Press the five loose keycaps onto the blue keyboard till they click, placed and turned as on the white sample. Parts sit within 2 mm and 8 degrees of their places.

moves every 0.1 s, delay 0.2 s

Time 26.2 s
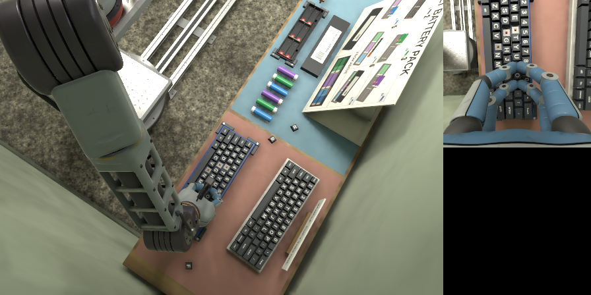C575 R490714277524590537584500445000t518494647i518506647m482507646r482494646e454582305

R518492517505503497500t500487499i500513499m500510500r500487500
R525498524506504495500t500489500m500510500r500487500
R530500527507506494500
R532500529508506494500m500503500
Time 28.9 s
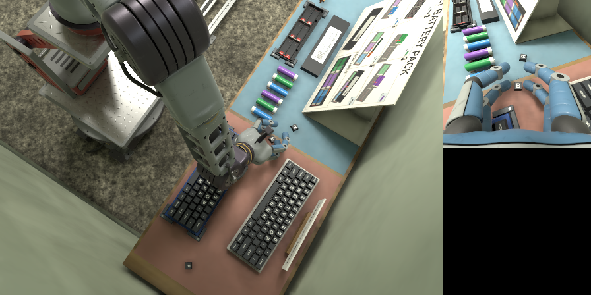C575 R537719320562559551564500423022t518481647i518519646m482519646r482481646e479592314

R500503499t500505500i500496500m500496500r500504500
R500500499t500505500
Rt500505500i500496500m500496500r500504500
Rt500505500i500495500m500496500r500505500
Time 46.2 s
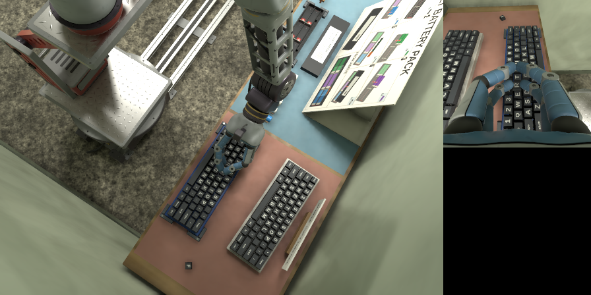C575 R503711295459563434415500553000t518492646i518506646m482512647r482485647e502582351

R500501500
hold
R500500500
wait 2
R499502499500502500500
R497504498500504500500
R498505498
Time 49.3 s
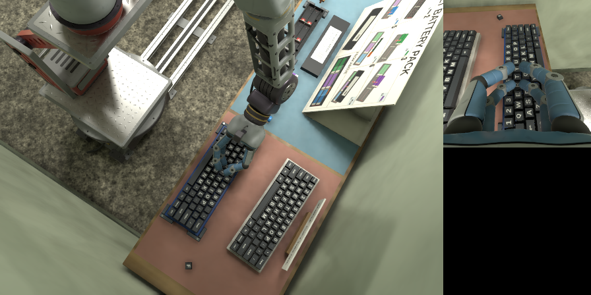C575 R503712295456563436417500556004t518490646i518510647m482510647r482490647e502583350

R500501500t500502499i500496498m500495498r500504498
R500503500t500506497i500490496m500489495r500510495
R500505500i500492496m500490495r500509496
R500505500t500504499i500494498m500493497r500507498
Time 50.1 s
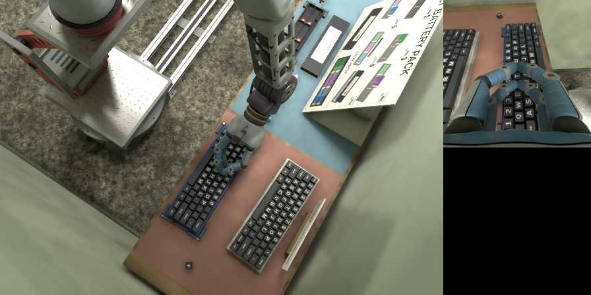C575 R503713295456562435417500556000t518494647i518506647m482506647r482494646e503585350

hold
R500505500m500494498
R500500500r500504498
R499495499t500503499i500496498
R497489494500499500500t500499500i500500499m500499499r500500499
R495487488499497500500t500491500i500508500m500508500r500492500
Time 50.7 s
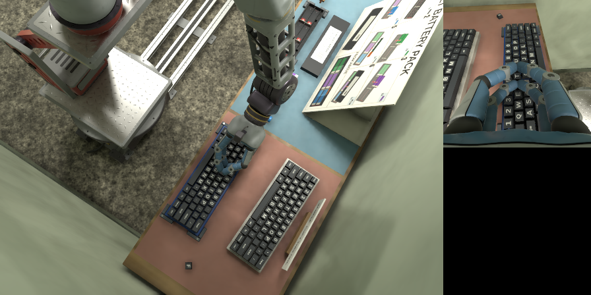C575 R503713295456562435417500556000t518494646i518506647m482506647r482494646e503585350

R490492476499493500500t500487500i500513500m500514500r500487500
R486497464499490501500t500489500m500513500r500488500
R483499457498488501500m500508500
R482500455497487501500
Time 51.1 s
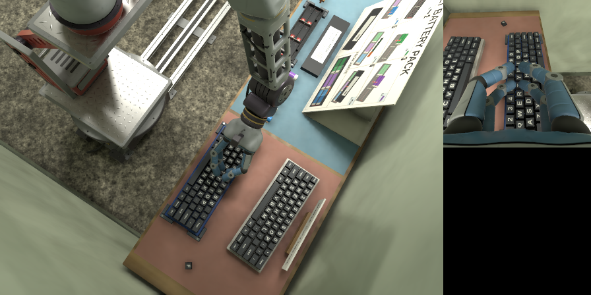C575 R501709289460562433414500551010t518486646i518513646m482512647r482487646e499581347

R480500454497487501500
R481500453498487501500
R481499453498487501500t500501500m500499500r500501500
R481499453497487500500i500499500
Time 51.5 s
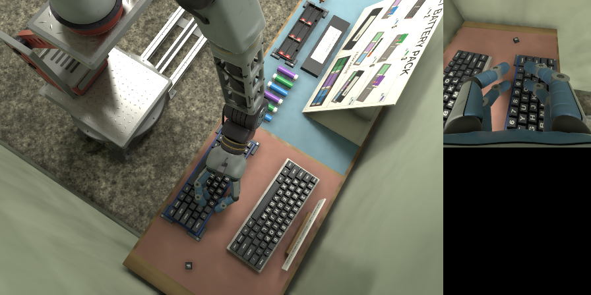C575 R494709270472559425406500535023t518480646i518520646m482520647r482480646e491581334

R480500453497486500500
R480500453498486500500
R481501455498487500500
R483503459497489500500
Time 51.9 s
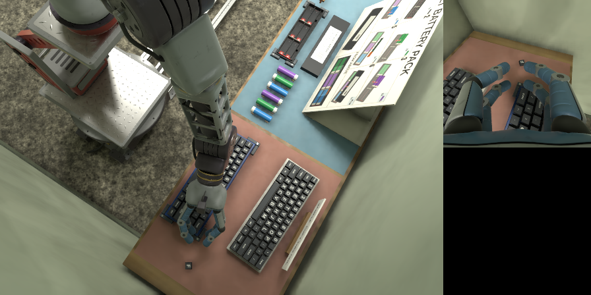C575 R486708249487557419401499516022t518481646i518519646m482519647r482481646e478582320

R488510470498491500500
R492515481499494500500
R496515491
R499512497
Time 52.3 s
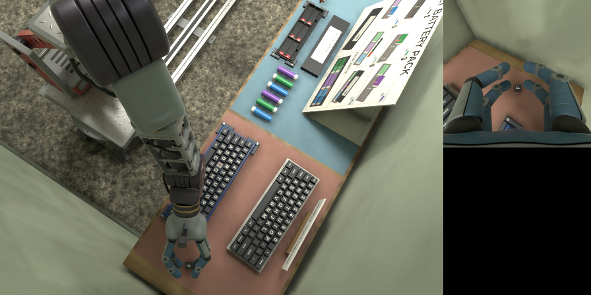C575 R480710232500555416400499500021t518481646i518519646m482519647r482481646e466586309

R500507500
R500503500
hold
hold
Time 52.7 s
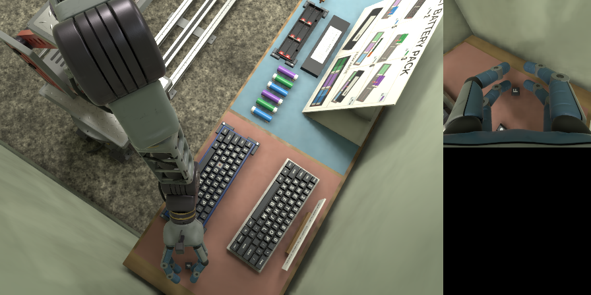C575 R479716230502554416400499497021t518481646i518519646m482519647r482481646e465591306

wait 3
R502503503
R503506505500499500500
R503508504
R501508501
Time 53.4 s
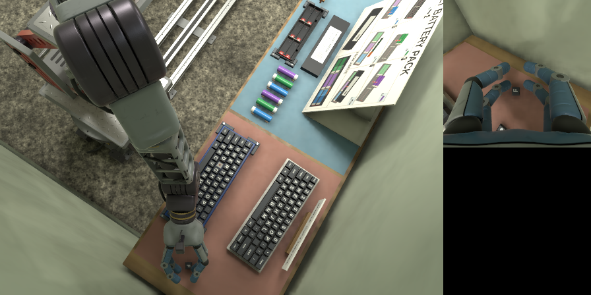C575 R479716230502554416400500497021t518481646i518519646m482519647r482481646e466591306

R500508500
R500505500t500501500i500499500m500498500r500501500
Rt500504500i500496500m500495500r500504500
Rt500504500i500496500m500495500
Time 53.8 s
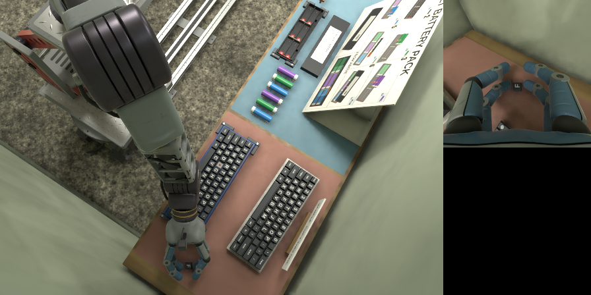C575 R480720231503554416400499497021t518481646i518519646m482519647r482481646e467594305

Rt500504500i500496500m500495500r500504500
Rt500504500i500495500m500495500r500504500
Rt500504500m500495500r500504500
Rt500504500i500495500m500500499r500499500
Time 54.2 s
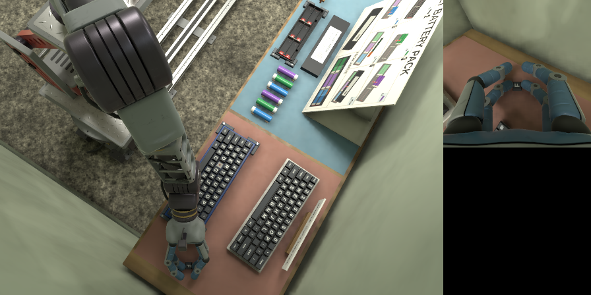C575 R480720231503554416400499497013t518485646i518515646m482514647r482484646e467595305

Rt500504500i500495500m500500499r500499500
Rt500504500i500495500
Rt500504500i500495500
Ri500498500r500501500
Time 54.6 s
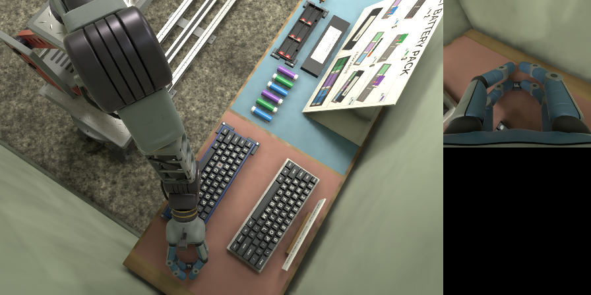C575 R480720231503554416400500497003t518491646i518510647m482513647r482484647e467595305

R500499500t500500499i500498499m500497499r500503499
R500491500t500501499i500497498m500496499r500505499
R500482501
R501475504500501500500
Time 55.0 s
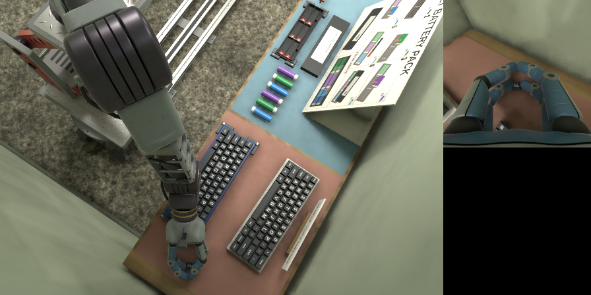C575 R480720231503554416400500497000t518493647i518507647m482513646r482484647e467594305

R503474509500502500500
R507481520500505500500r500503499
R510491531500508500500
R513497539500511500500
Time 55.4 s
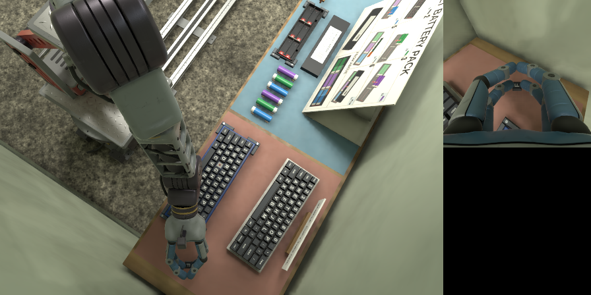C575 R480710233502554416400500498000t518493646i518506646m482513647r482486647e466586309

R513499542500512500500
R514501544500512500500
R514501544500512500500
R515501544500512500500
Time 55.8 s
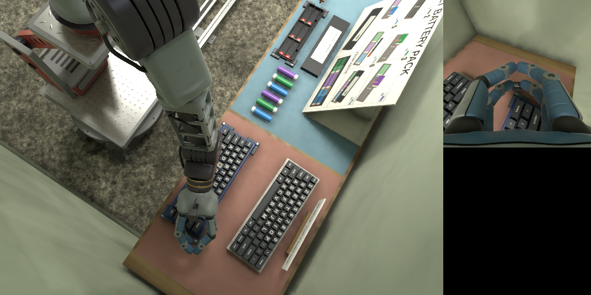C575 R485708249490554417401500512000t518493646i518506646m482513647r482486647e477582319

R515501544500512500500
R514501545500512500500
R514501544501512501500
R514501544501512501500
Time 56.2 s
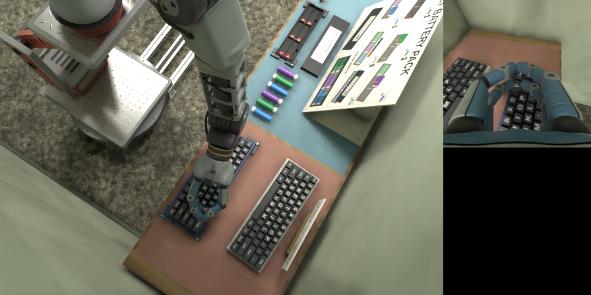C575 R490708268476554419404500529000t518493646i518506646m482513647r482486647e490582333

R515502543500511500500
R513504538500510500500
R509506530501508500500
R506506518501505500500
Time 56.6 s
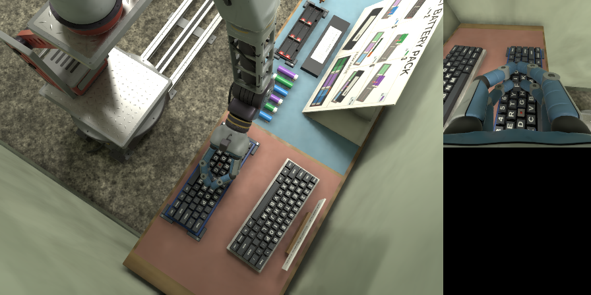C575 R496708288462554425411500545000t518493646i518506646m482513647r482486647e500583347

R503504508500503500500
hold
hold
hold
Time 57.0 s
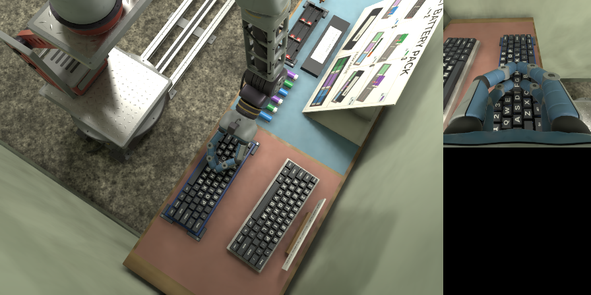C575 R498710297456554428415500553000t518493646i518506646m482513647r482486647e504585352

R500501500
hold
hold
hold
R500502499500498500500
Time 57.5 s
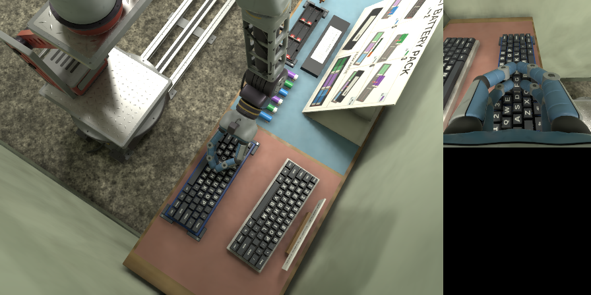C575 R498711297456554428415500553000t518493646i518506646m482513647r482486647e504585352

R500504499500497500500
R499505500
R500504500
R500503500
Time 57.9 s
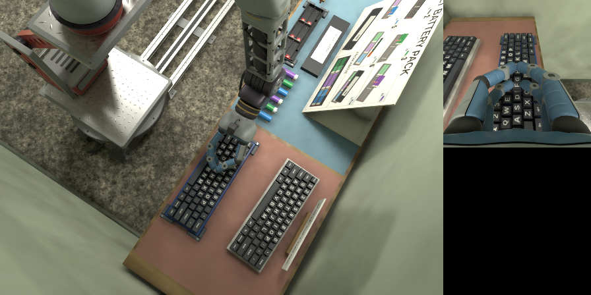C575 R498712296457554427414500551000t518493646i518506646m482513647r482486647e504586352

hold
Rt500499500i500501500m500498499r500502499
Rt500495501i500506501m500501500r500500499
Rt500492500i500509500m500503500r500498500
Rt500493500i500508500m500503500
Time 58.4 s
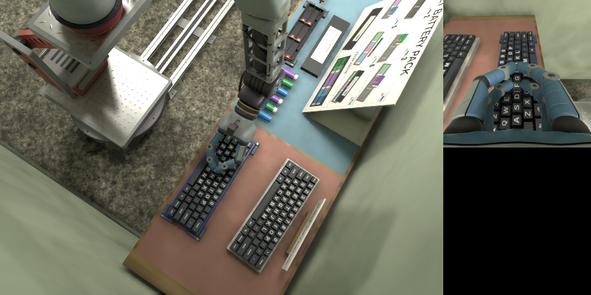C575 R498713296457554427414500551000t518492646i518507646m482513647r482486647e505587352

Rm500503500
hold
Rm500501500
hold
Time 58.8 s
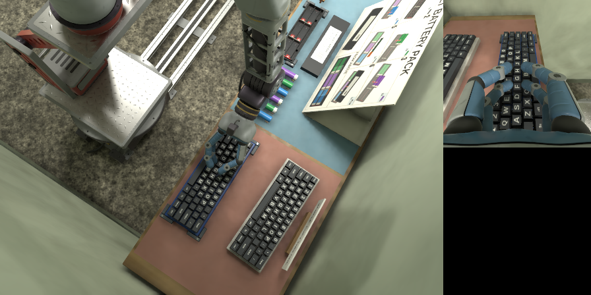C575 R498713296457554427414500551014t518484647i518515646m482516647r482484647e505587352

R501498502
R502496503
R502496502
hold
hold
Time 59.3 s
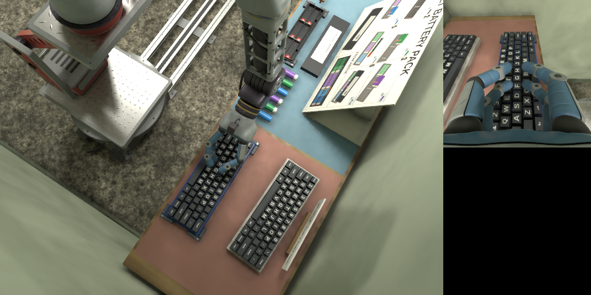C575 R499712297457554427414500551016t518484647i518516646m482517647r482484647e505586353

hold
R501499501t500503500i500497500m500497500r500504500
R502498502t500505500i500495500m500495500r500505500
Rt500505500m500495500r500505500
Rt500505500i500495500m500495500r500505500
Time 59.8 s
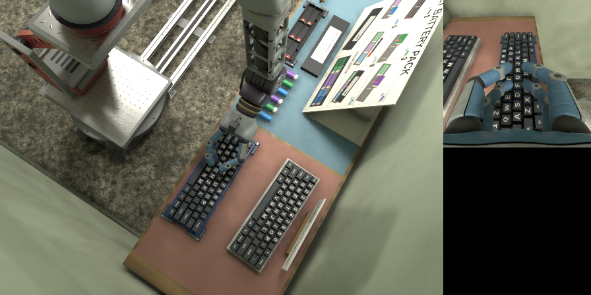C575 R499711298457554427414500551013t518486647i518515646m482515647r482485647e505586353

R500501500t500505500i500495500m500495500r500505500
Rt500505500i500495500m500495500r500505500
Rt500505500i500495500m500495500r500505500
R500501500t500501499i500498499m500498499r500503499
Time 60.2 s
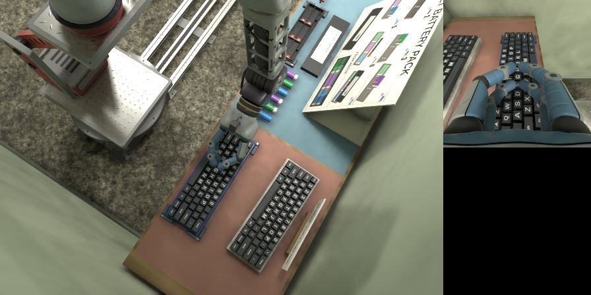C575 R499711298457554427414500551000t518492647i518509647m482509647r482491647e505586354

R500503500t500505498i500492497m500492497r500508497
R500505500i500493497m500494497r500507497
R500505500m500494498
R500504500
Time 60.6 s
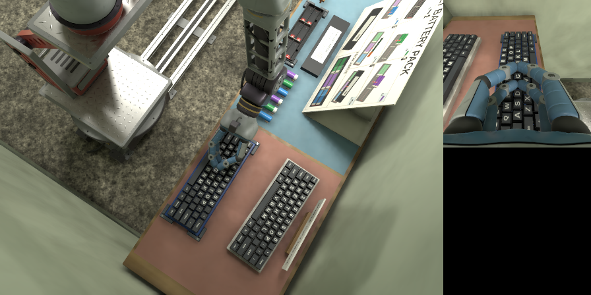C575 R499712298457554427414500551000t518494646i518507647m482507646r482494647e505586353

R500504500
hold
Rt500503498i500495498r500505498
Rm500495498
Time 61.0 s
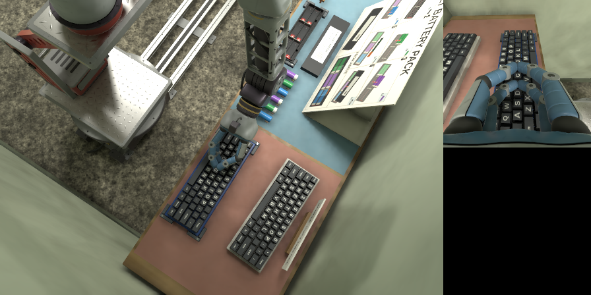C575 R499713298457554427414500551000t518494646i518507647m482507646r482495646e506587353

R500502499
R500495499
R500486501t500503499r500504498
R503473505t500497500i500502499m500502499r500498499
R506465510t500485500i500514500m500513500r500486500
R509461516t500479500i500521500m500521500r500478500
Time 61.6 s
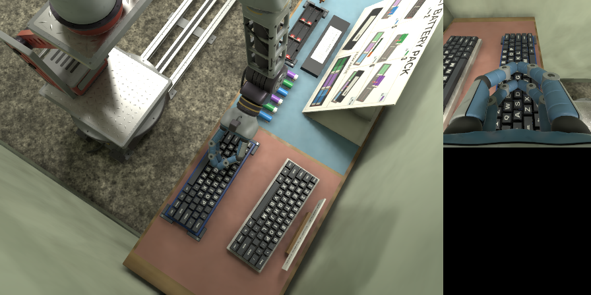C575 R499709298458554427414500551000t518494646i518507647m482507646r482494646e504585354

R511461519t500482500i500519501m500519501
R512465520
R511471518t500497500m500504500
R509479514i500501500r500499500
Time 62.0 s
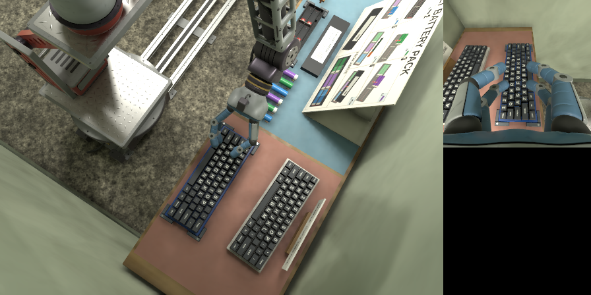C575 R504692305458554427414500550037t518473647i518526647m482526647r482475646e499571362

R506486510t500501500
R502493504500500500500
R501498501
hold
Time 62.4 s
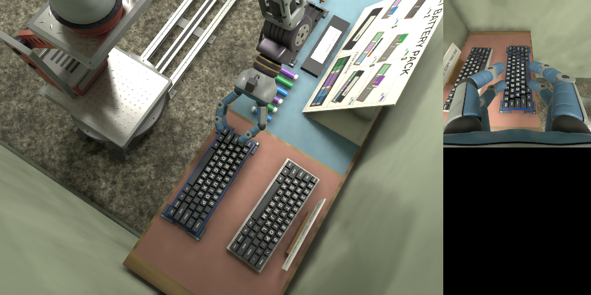C575 R507684311457554427414500551040t518472647i518528647m482528647r482472646e496565368

hold
hold
R500500500
hold
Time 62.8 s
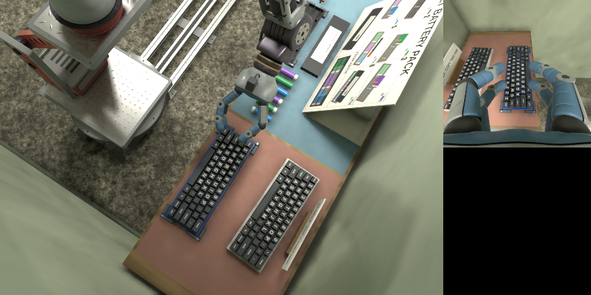C575 R507684311458554427414500550040t518472647i518528647m482528647r482472646e495564369

hold
hold
hold
hold
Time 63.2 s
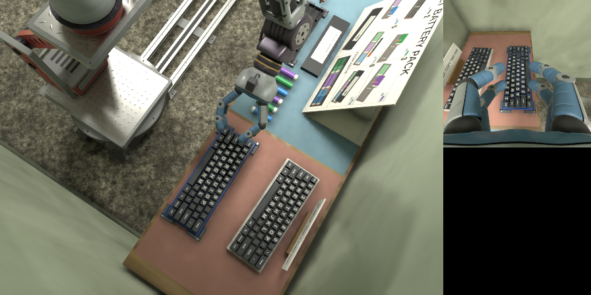C575 R507684311458554427414500550040t518472647i518528647m482528647r482472646e495564369

hold
hold
hold
hold
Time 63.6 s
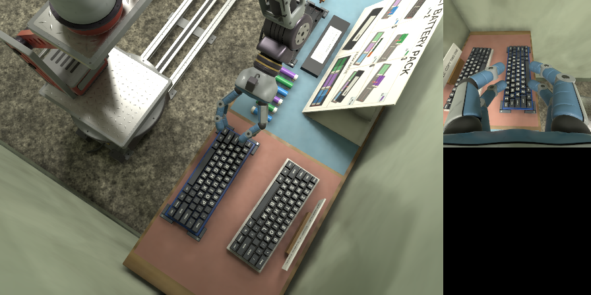C575 R507684311458554427414500550040t518472647i518528647m482528647r482472646e495564369

done
